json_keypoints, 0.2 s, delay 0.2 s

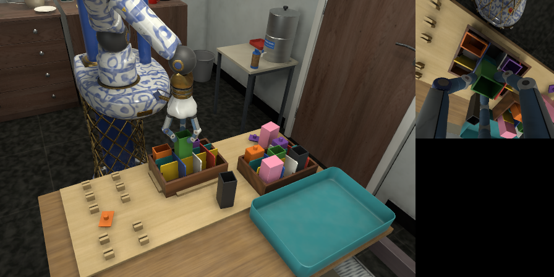R 459 77 173, 0 0 -100, -1 100 0, 37, tips 0 -24 146, 24 13 146, -24 13 146. Base. Camera 1154 -259 758, -67 42 -61, 49 87 6
{"arm": {"points": [459.6, 76.7, 292.8, 459.6, 48.5, 172.7, 459.0, 105.8, 172.9], "thumb": [0.0, -24.5, 145.6], "index": [24.2, 13.5, 146.0], "middle": [-24.3, 13.4, 145.6]}, "base": [0.0, 0.0, 0.000]}

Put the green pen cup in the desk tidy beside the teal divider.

{"arm": {"points": [459.6, 76.8, 282.9, 459.6, 56.0, 162.9, 459.2, 98.2, 163.0], "thumb": [0.0, -14.5, 141.7], "index": [6.2, 5.5, 139.0], "middle": [-7.3, 6.5, 138.7]}, "base": [-0.1, 0.1, 0.000]}
